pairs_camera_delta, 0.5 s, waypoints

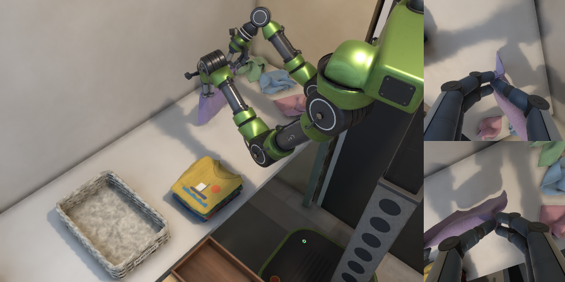R 96 -313 1642, -11 56 82, 87 -34 35, 0, tips 0 -8 142, 12 10 144, -12 8 144. L -26 -194 1578, -6 57 82, -28 -80 53, 0, tips 0 6 142, 12 -8 144, -12 -7 144. Base. Camera 2050, 1 -70 -72

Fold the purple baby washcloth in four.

R: position x=+15 y=+32 z=+11 rotation rx=+0.4 ry=-0.2 rz=+0.2 thumb thumb_x=+0 thumb_y=+22 thumb_z=-14 index index_x=+0 index_y=-20 index_z=-10 middle middle_x=+0 middle_y=-18 middle_z=-9 | L: position x=+15 y=+32 z=+11 rotation rx=-0.7 ry=+0.3 rz=-0.3 thumb thumb_x=+0 thumb_y=-21 thumb_z=-13 index index_x=+0 index_y=+18 index_z=-10 middle middle_x=+0 middle_y=+17 middle_z=-9 | base forward=+0 left=+0 turn_left=+0.0
